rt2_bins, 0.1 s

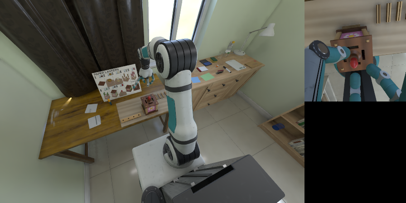R 614 -35 1036, -1 -3 -100, -87 -49 2, 37, tips 0 -26 146, 112 -36 130, 16 21 147, -16 21 147, -112 -37 129. Base. Head -22 53. Camera 11 159 1621, 56 -22 -80, -37 -93 0

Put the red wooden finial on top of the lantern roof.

1 128 128 128 128 128 128 195 128 128 128 128 128 128 128 128 128 128 128 128 128 128 128 128 128 128 128 128
